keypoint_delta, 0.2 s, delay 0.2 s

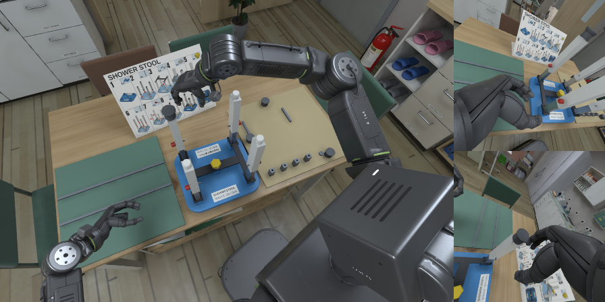R -96 525 437, -1 100 5, -98 -2 19, 52, tips 12 7 104, 20 71 106, 6 72 105, -8 34 55, -18 34 48. L -249 685 157, 86 44 26, 44 -39 -81, 36, tips 13 -15 104, 19 -63 106, 5 -64 105, -8 -34 55, -18 -33 50. Base. Camera 1683, 2 88 47, 100 -2 0

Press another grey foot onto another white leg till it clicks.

R612536507505499495507502503t500500500i500500500m500500500r500500500l500500501 L500500500498502504502499497t500501500i500500500r500500500l500500500 B500500500
